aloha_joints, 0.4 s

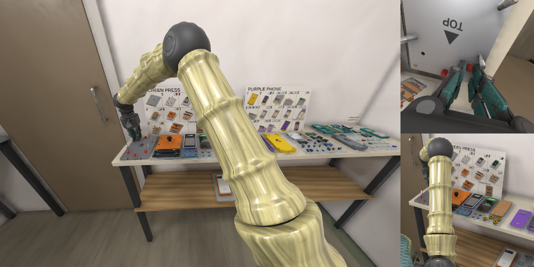R joints 136 4 18 76 -26 -56 55, 917 -133 33, 16 -9 -98, 52 85 1, 16. Torso joints 408. Base. Head -35 28. Camera 125 -52 432, 72 -50 -48, -57 -82 0
[2.369, 0.062, 0.312, 1.332, -0.462, -0.971, 0.962, 0.14, 0.408, 0.000, 0.000, 0.000, -0.603, 0.497]

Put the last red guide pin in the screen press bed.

[2.378, 0.062, 0.314, 1.327, -0.458, -0.985, 0.957, 0.14, 0.408, 0.000, 0.000, 0.000, -0.602, 0.496]
